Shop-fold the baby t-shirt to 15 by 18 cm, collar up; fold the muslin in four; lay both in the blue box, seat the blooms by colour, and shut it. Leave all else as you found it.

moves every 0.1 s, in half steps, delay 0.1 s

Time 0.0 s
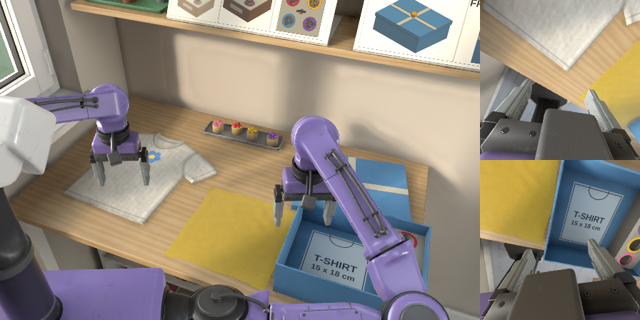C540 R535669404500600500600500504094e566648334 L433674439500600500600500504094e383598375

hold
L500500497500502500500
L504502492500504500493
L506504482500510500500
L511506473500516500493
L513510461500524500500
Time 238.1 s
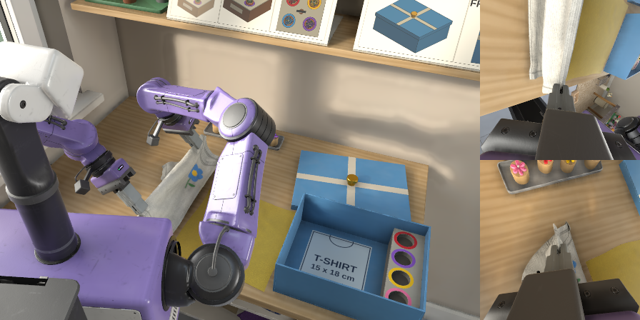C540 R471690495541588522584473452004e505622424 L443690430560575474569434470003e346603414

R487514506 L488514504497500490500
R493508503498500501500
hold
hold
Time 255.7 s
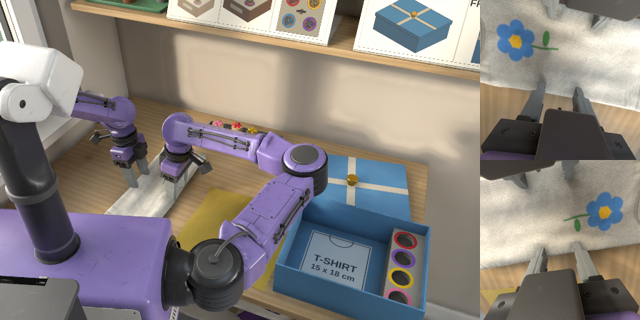C540 R458707465487599505537500593048e535644417 L431707475513599495464500407049e388606418

R500512500 L500512500
hold
hold
hold
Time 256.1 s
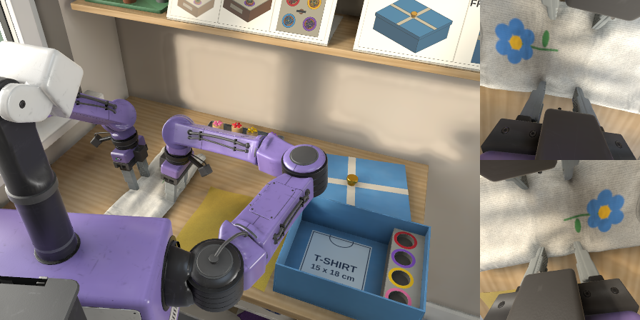C540 R458708465487599505537500593048e535645417 L431708475513599495464500407049e389606418

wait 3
L500502500
R500504500500500500497 L500504500500500500497
hold
hold
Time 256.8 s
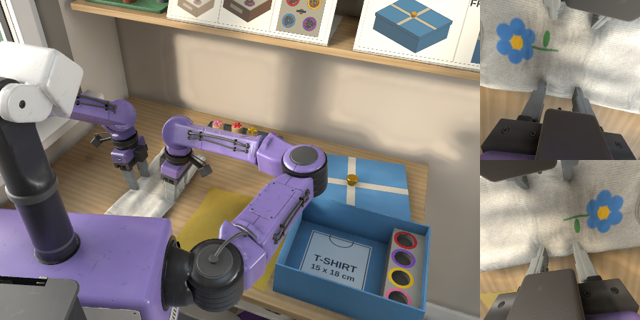C540 R458708465487599505537500593045e535645417 L431708475513599495464500407046e389606418

hold
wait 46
R500502500499500498495 L500502500500500500495
hold
hold
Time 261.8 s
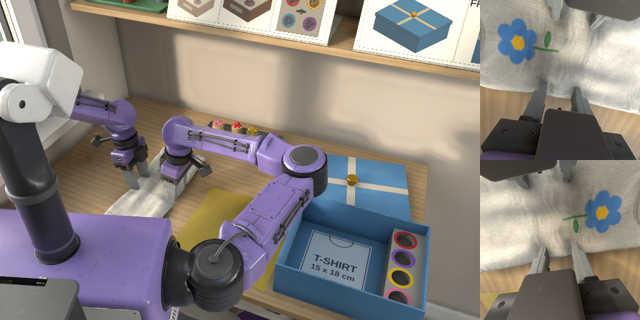C540 R458708465487599505537500593040e535645417 L431708475513599495464500407041e389606418

hold
hold
R500502500500500500496 L500502500500500500495
hold
hold
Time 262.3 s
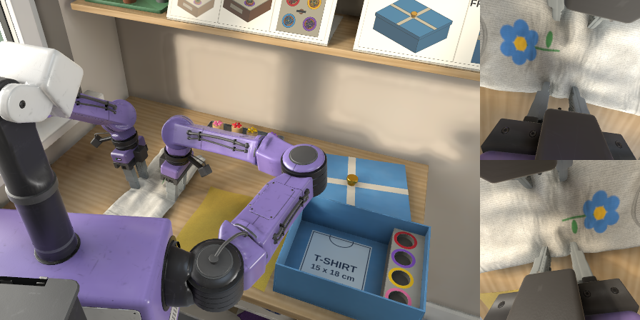C540 R458708465488599505537500593037e535645417 L431708475513599495464500407036e389606418

hold
R500502500498500501495 L500502500500500500496
hold
hold
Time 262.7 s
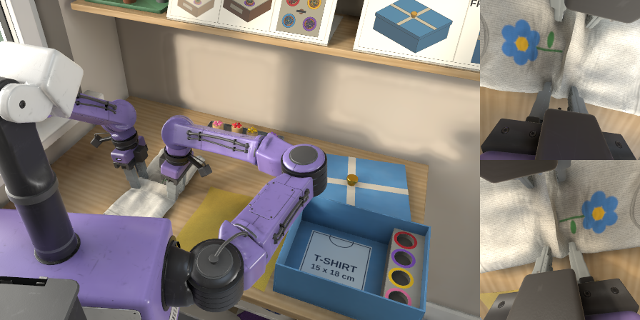C540 R458708465487599505537500593032e535645417 L431708475513599495464500407032e389606418

R500502500500500500500
R500502500500500500496 L500502500500500500495
hold
hold
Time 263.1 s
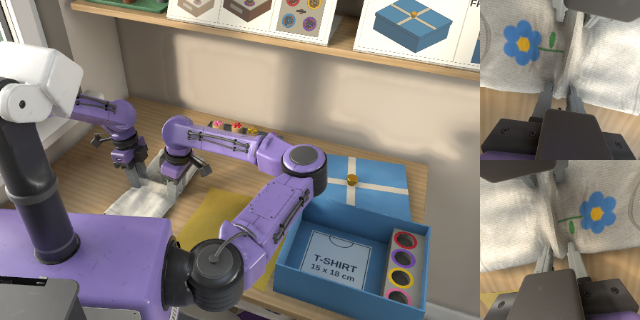C540 R458708465487599505537500593028e535645417 L431708475513599495464500407027e389606418

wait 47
R500502500500500500495 L501502502500500500495
hold
hold
hold
R500502500500500500495 L500502500500500500496
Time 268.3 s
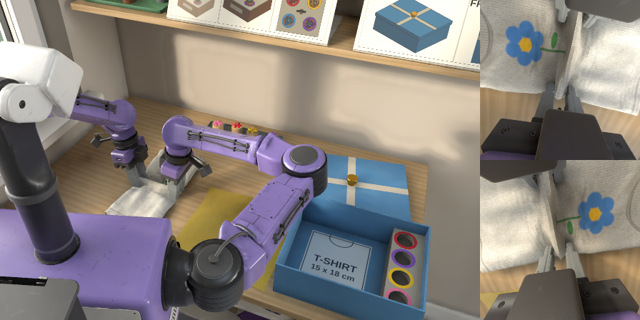C540 R458708465487599505537500593023e535645417 L431708475513599495464500407022e389606418

hold
R500504500500500500496 L500502500500500500495
hold
R500504500500500500495 L498502501500500500496
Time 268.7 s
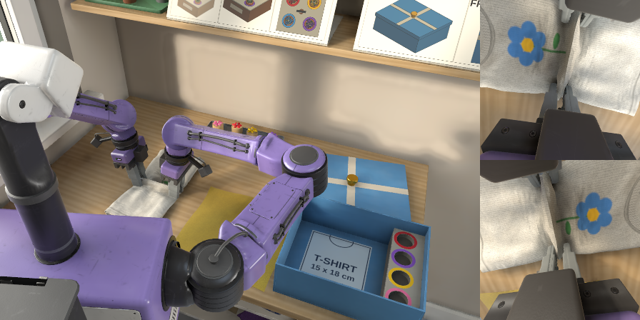C540 R458708465487599506537500593014e535645417 L431708475513599495464500407014e389606418

hold
R500502500499500498495 L498504501500500500495
R500504500497500500495 L500504500500500500495
Re497506503
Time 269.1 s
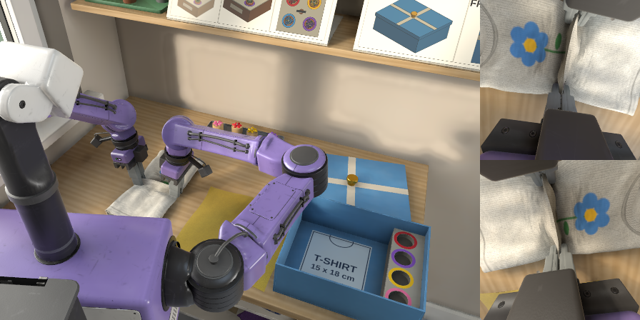C540 R458708465487599506537499593006e535645417 L431708475513599495464500407006e388606418

hold
R500504500500500500500
L500504500500500500490
hold
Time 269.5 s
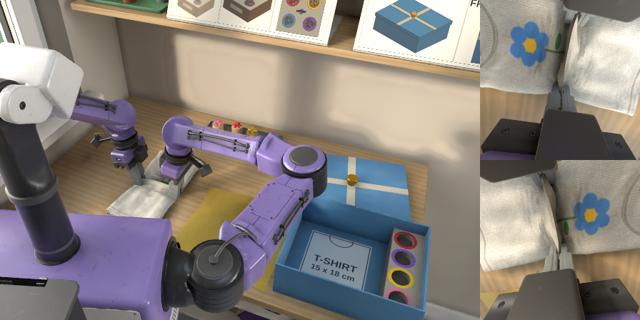C540 R458708465487599505537500593006e535645417 L431708475513599495464500407005e388606418

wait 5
R501500502 L500502503
R501498502 L500498503
R501492504 L501492504
R502488506 L502486506
R502482509 L503480507
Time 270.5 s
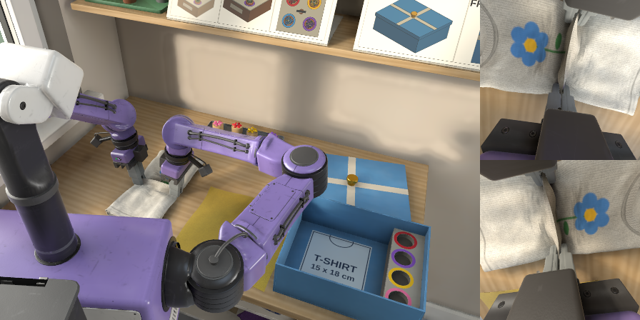C540 R458708465487599505536500593006e535645417 L431708475513599495464500407005e388606418

R503478510500500500490 L503478510
R504476512 L504476512
R504476512 L504476512
R506474513502500499500 L506474513502500499500
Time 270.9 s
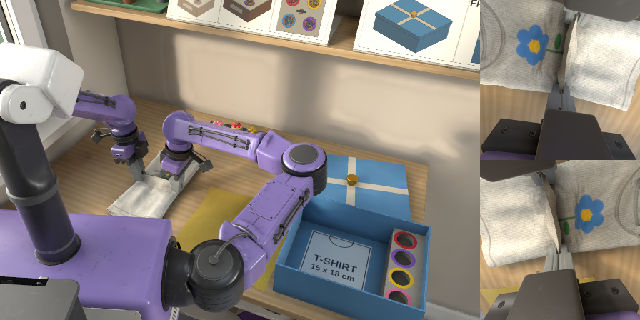C540 R458704467487599505536500593005e535643417 L431704477513599495464500407005e388606418

R505474516503500497500e500496500 L505474516504500499500
R508472519506500498500 L506472521506500498500
R508472522506502498500 L508472522506500498500
R509472524507502497500 L509472524507498497500
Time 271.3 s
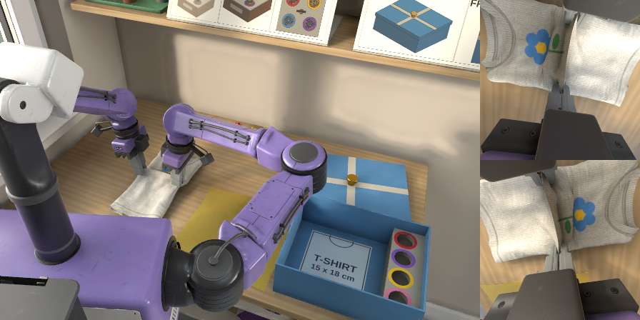C540 R459701468488599506536499593005e535643417 L432701479514599496464501407005e388605418

R510470525507502497500 L510472525507498497500
R509472524510502497500 L509472524509498498500
R509472524 L509472524509500498500
R509472524510502497500 L510472525510500497500
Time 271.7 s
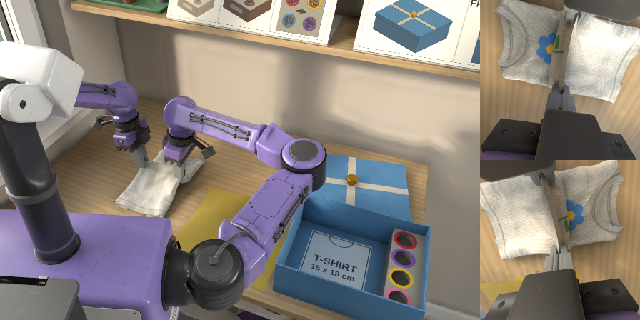C540 R461696472490599510537494593005e534640417 L434696483515599500465506407005e388605417

R511470527510502497500 L511472527512498496500e507496492
R510470528512502496500 L511470530512498496500e507496492
R511470530512502496500 L511470530512498496500e508496494
R511472530513502494500 L511470530512498496500
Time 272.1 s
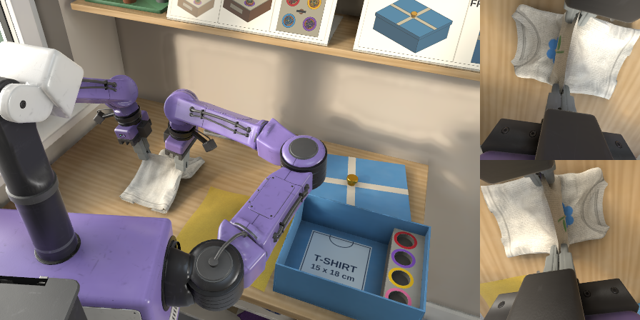C540 R462692476491598515538489592005e534638417 L435692487517598506465511407005e389604416

R510472528512502496500 L511472527512498496500
R510476525512502496500 L510474525512498496500
R509478524509502495500 L508478522511498494500
R507484518507500497500 L507484518
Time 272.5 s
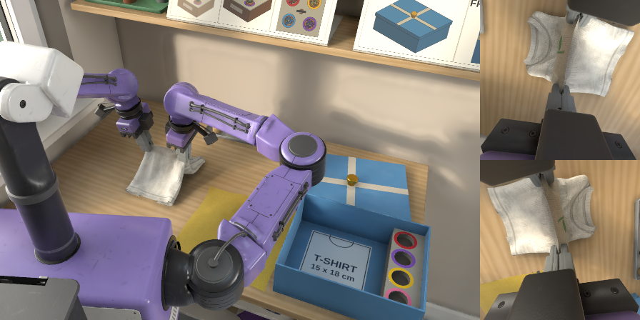C540 R464688480493598521538483591005e533637417 L437688491519598511466517407005e389604416

R506488513506500498500 L506488513506500498500
L503492507504500499500
hold
hold
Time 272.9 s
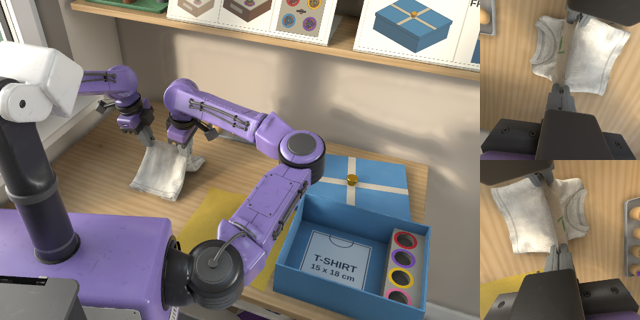C540 R465686483495597524538480590005e533636417 L438686493520597514467520408005e389604416

R500498500
hold
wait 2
R501498502503500497500 L500498503502500499500
R501494504506502498500 L502494506506500498500
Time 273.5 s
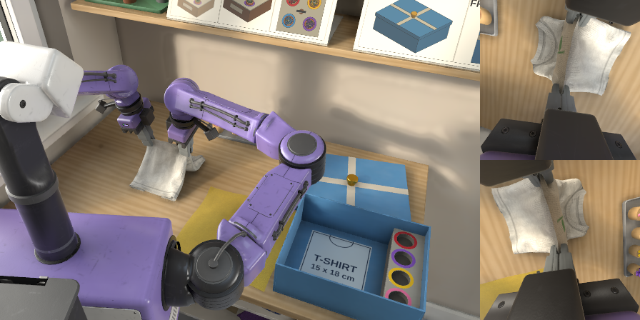C540 R465686483495597524538479590005e533636417 L438686493520597515467521408005e389604416

R502488509510502497500 L503488510509498495500
R504484515513502494500e502500499 L506484513513498494500
R507480518518502493500 L505478516519496492500
R508476519521504491500 L507476518522496492500
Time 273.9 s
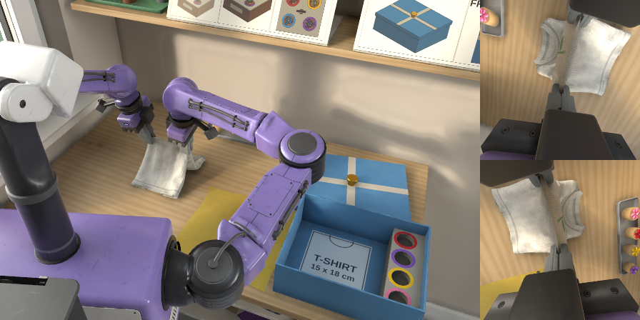C540 R465684484497595530538473588005e533635417 L438684495522595520468527409005e389602414

R508476519524504491500 L508476519524496491500
R507476518524504491500 L508476519524496491500
R505480516522502492500 L505480516521498491500
R506484513519502492500 L504484512518498493500
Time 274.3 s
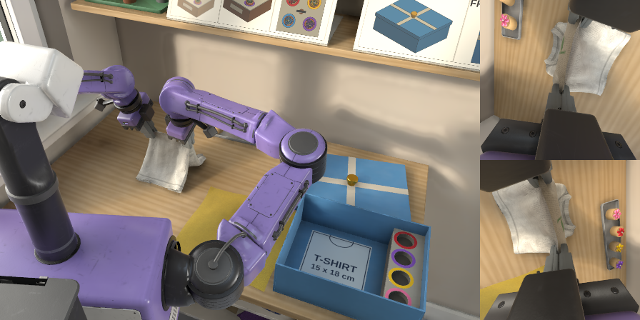C540 R466681487502591540539462584005e533634416 L439681498526591531471538412005e389600411

R502490506516502495500 L502490506515498493500
R499494498513502494500 L499496498512498496500
R496498488510502497500 L497498490512498496500
R492500481510502497500 L493500482510498497500
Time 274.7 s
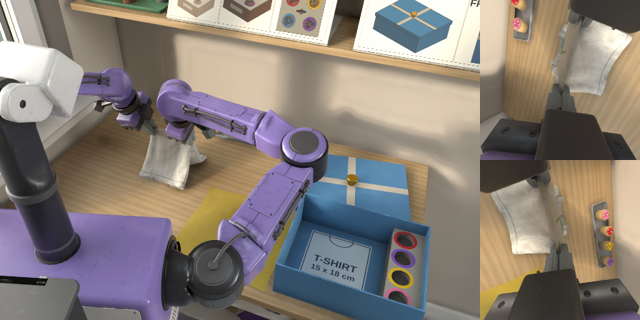C540 R467680488505588547538455581005e534633415 L440680498528588538473545415005e388598409

R490502475 L490500475510498497500
R489502470507502497500 L489500470
R489502468507502497500e505498496 L486502467507500497500
R488502466507500497500 L486502467506500498500
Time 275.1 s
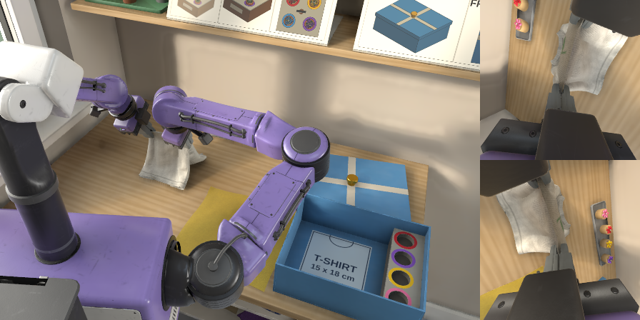C540 R465680484507586550538451579005e534632414 L438680495529586542475549417005e387595406

R486502467506500498500 L486502467506500498500
R489502470506500498500 L489502470
R491502476 L493502475504498499500
R493500482 L493502482
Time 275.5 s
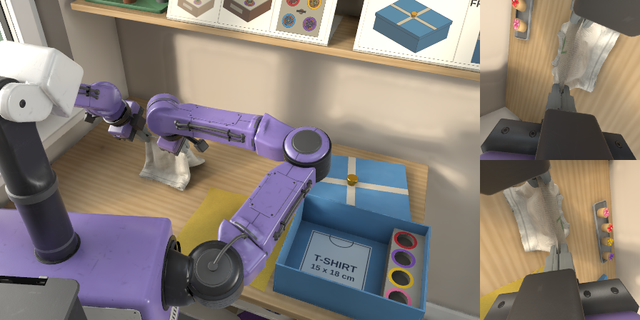C540 R463680479508584553538448577005e535631414 L436680490530584544475552418005e385592401

L496502488
L498500494502500499500
hold
hold
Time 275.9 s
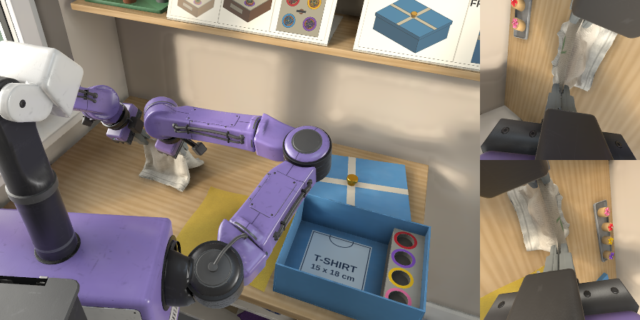C540 R463680478508584553538448577005e535631414 L436680488530584545476553418005e385591400

hold
R499500496 L499500496
R497502490 L497502493
R493504482 L493502482
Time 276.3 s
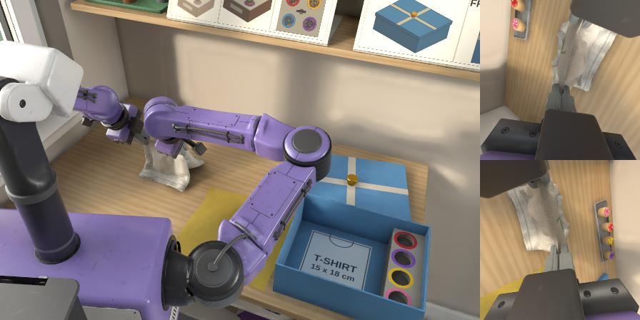C540 R463680478508584553538448577005e535631414 L436680488530584545476553418005e384591400

R490504475 L490504475
R488506469 L486504467
R485506463 L485506463
R486508460 L484508461
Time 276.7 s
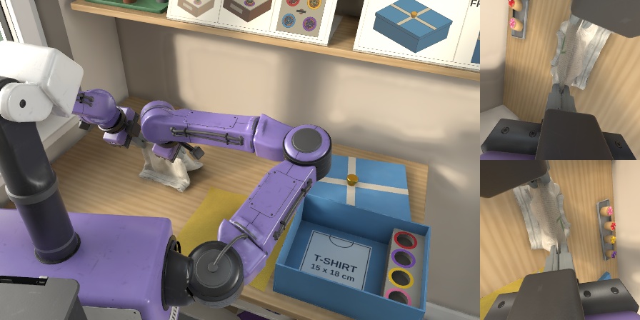C540 R461681473508584554538448576005e534630413 L434681484530584545476553418005e383589397

R486506460e497496500 L485508463
R485508463 L485508463
R487508464 L487506464
R487508464 L487508464498500501500
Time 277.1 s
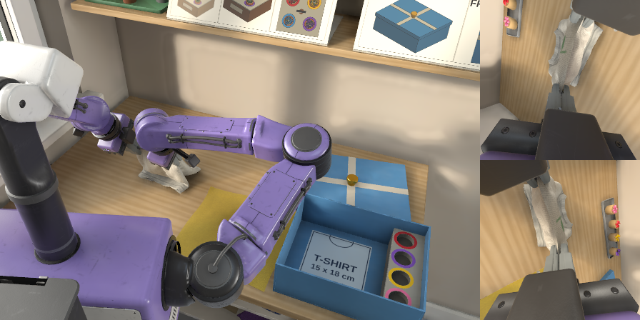C540 R459682468508584554537448576005e534629413 L432682479530584545476553419005e382588395

R487508464497500500500 L487508464
R487508464 L487508464
R487508464 L487510464497500500500
R487510464497500503500 L487510464496500501500
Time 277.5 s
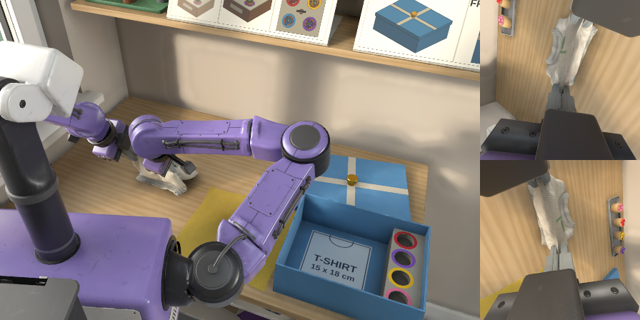C540 R457684463508585553538448577005e533627413 L430684473530584545476552418005e380586391

R487510464 L487510464
R487512464496500501500e495500504 L487510464496500501500
R487512464496500501500 L487512464496502501500
R485514463496500501500 L485514463496502501500
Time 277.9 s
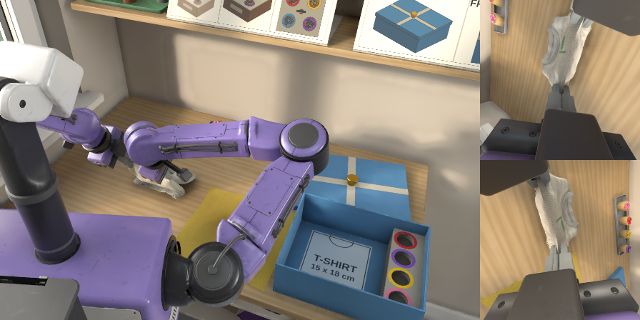C540 R455685457507586551538450578005e532627413 L428685468530585543475550417005e378585388

R484514461496498501500 L484516461494502502500
R484516461494498502500 L484516461
R484516461494498502500 L486516460494500502500e481496492
R487516464494500502500 L487514464494500502500e476498496
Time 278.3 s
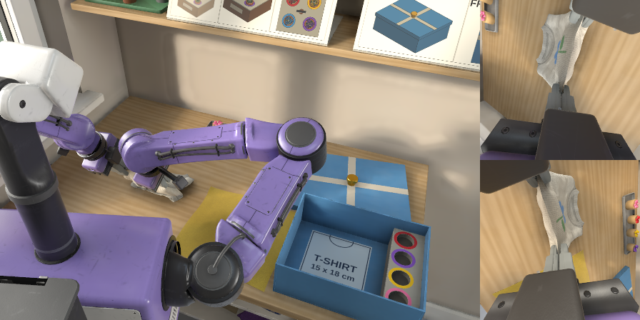C540 R453687452506587549538452579005e532626414 L426687463529587540474548416005e377584387

R489512470 L489512470e474498500
R492508481496500501500 L492508481e483500501
R496504488
L499502496
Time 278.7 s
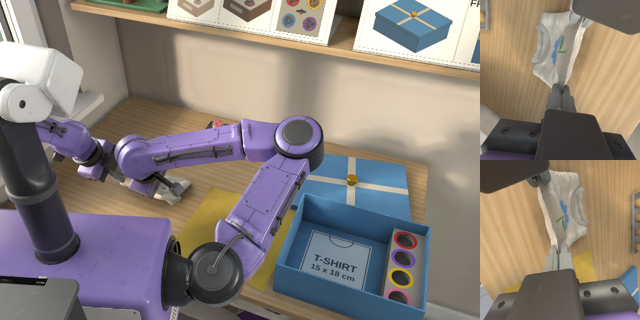C540 R451689448506588547538455581005e530626414 L424689458529588538474546415005e373584386

hold
hold
R500500500
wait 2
R501500502
R501500504503500500500 L501500502
R503500507 L503500507
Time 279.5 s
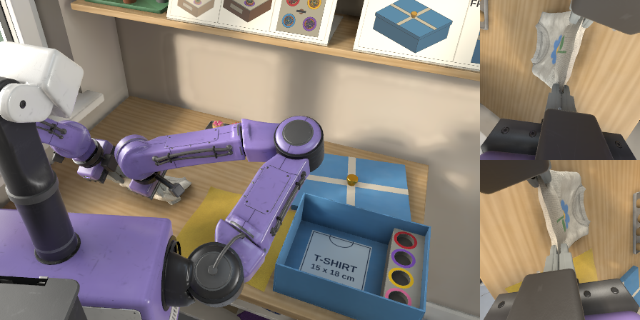C540 R451689448505588546538455581005e530626414 L424689458528588538474545415005e373584386

R504500512 L504500512
R507500518502500499500 L507500518503500500500
R509500521503500497500 L508500522
R510500525 L510500525504500499500
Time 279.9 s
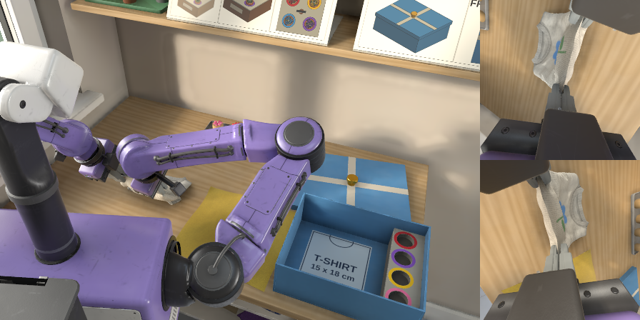C540 R452689450505588547538454580005e531626414 L425689460528588538474546415005e374584388

R511500527504500499500 L510500528
R511500530504502499500e507514502 L510500528506500498500
R511500530504502499500 L511500530
R511500530506502498500 L511500530506498498500
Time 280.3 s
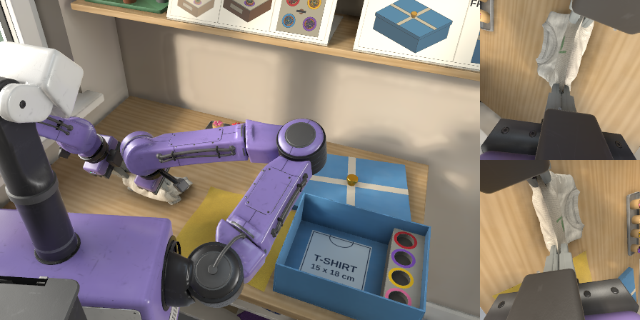C540 R454689454506587549538453579005e532628414 L427689465529587540474548416005e375585391

R510500528 L511500530
R511500527506500498500 L510498528506498498500
R510498528506500498500 L511498527
R511496527506500498500 L511496527506500498500
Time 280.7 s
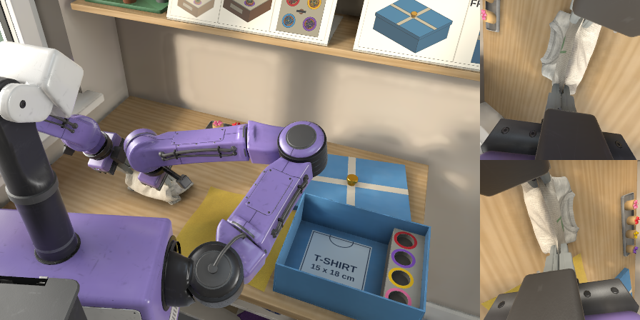C540 R455689458507586551538450578005e532629414 L428689469529586543475550417005e377586393

R510496528506500498500 L511496527506500498500
R510494528506502498500 L510496528507500497500
R510494528507502497500 L510494528507498497500
R511494527507502497500e501506502 L510494528507498497500
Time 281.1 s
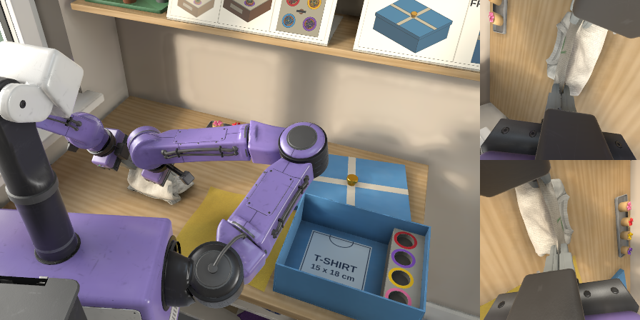C540 R457689462509584553538448576005e533629414 L430689473530584545476552418005e378587395

R511492527509500498500e503510500 L511492527507498497500
R511492527509500498500 L511490527507498497500
R511488527509502498500 L510488525507500497500
R509484526509502498500 L510486525510500497500
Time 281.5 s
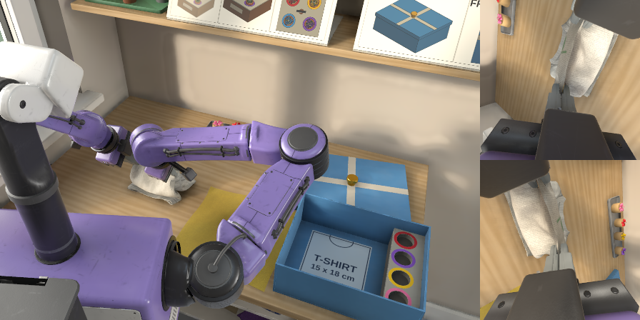C540 R458688466510582556537445575005e533630414 L431688476531582548477555420005e379588396

R509482524509502495500 L509482526510500497500
R509480524509502495500 L509480524510498497500
R509478524509500495500 L509478524507498497500
R509476524509500498500 L509476524507498497500
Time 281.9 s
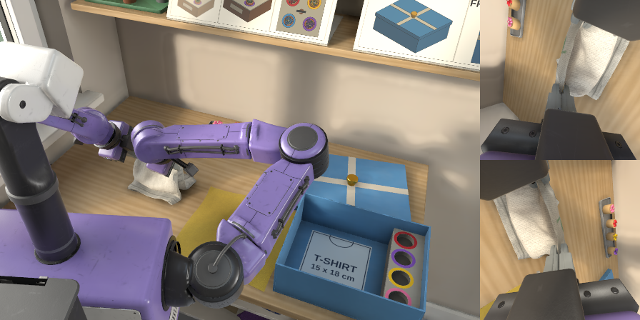C540 R460685470512580559537441572005e533630414 L433685480532579552478559422005e380589397

R508476522509500498500 L508476522507498497500
R508478522509502498500 L506478521507498497500
R508478519507502497500 L508478519507498497500
R508478519507502497500e500500500 L509478521507500497500
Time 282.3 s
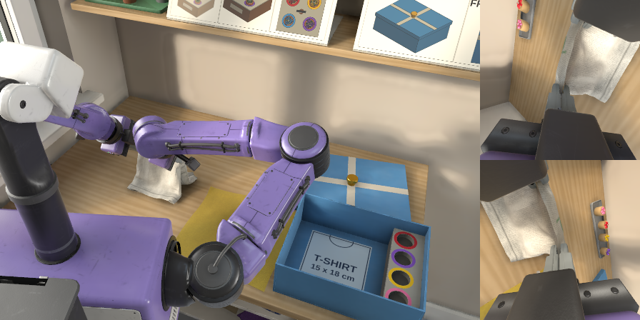C540 R461682473513577563536437569005e533629414 L434682484533577555480562424005e381589396

R508478519 L509478521507500497500
R506478521506500498500 L508480519506500498500
R508480519506500498500 L507480518506498498500
R504484515 L504482515
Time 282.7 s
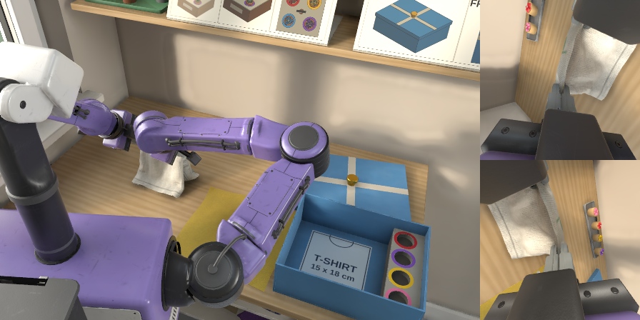C540 R462679476514575565536435567005e533629413 L435679487534575557481565426005e381589397

R504486512 L503486510504500499500
hold
L501496504
R501498502502500499500
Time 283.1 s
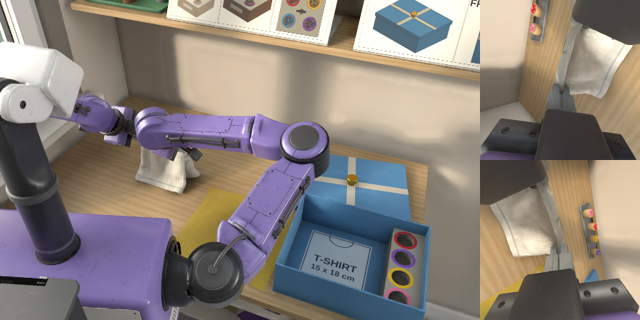C540 R463677478514574566535434566005e533628413 L436677488534574558481566427005e382589396

hold
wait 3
R499496498 L499496498
R499494498503502500500 L500494497502498499500
R497488497 L499488496504498499500
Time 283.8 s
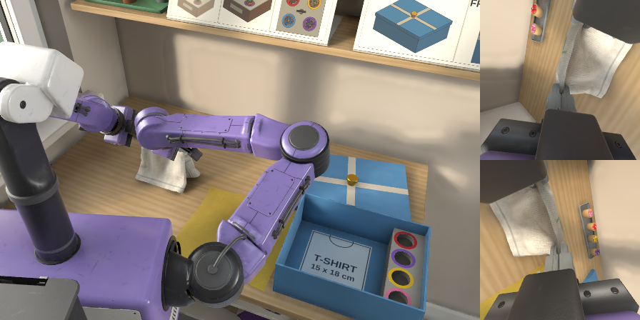C540 R463677478515574566535434566005e533628413 L436677488534574558481566427005e381589396

R498486494504502499500 L499484496
R498482494 L499482496504500499500
R498482494506500498500 L498480494504500499500
R499484496 L498484494
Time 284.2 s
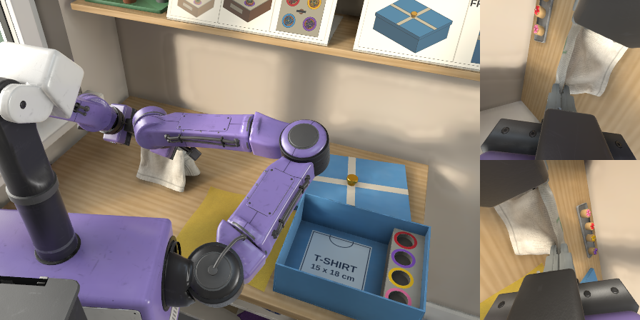C540 R462675477515573567536433565005e533627413 L436675488534572560482568429005e382588395

R499486496 L497486497503500497500
hold
hold
L500498500
